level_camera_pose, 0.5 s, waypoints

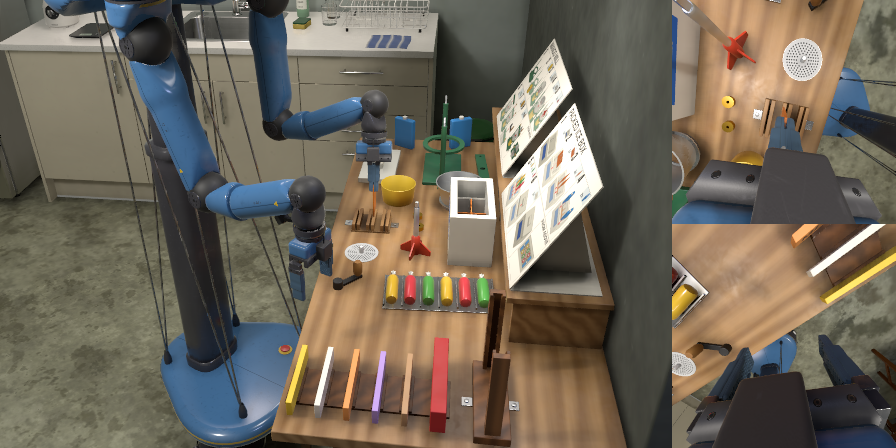R -82 921 1238, 0 100 0, -55 0 -84, 94. L 72 925 1672, -2 97 -26, -99 1 11, 2. Base. Camera 1063, -2 53 85, 100 3 0
R479730559500600500445500416094 L518731668498597474401501511002 B500500500

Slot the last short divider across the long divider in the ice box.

L549707657518594470410503456000
